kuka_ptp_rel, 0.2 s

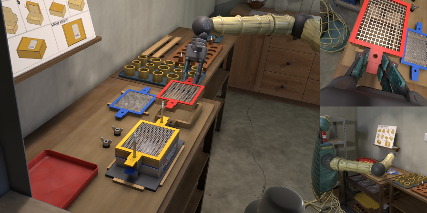R joints 94 69 87 109 -64 -72 -54, 676 -290 113, -2 51 -86, 100 2 -2, 31. Torso joints 548. Base. Camera 357 951 675, 30 -83 -48, -93 -37 6

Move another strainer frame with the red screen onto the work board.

PTP_REL {A1 -2.09, A2 0.15, A3 -1.35, A4 -0.19, A5 -1.27, A6 2.46, A7 -1.59}
GRIP(0.0)
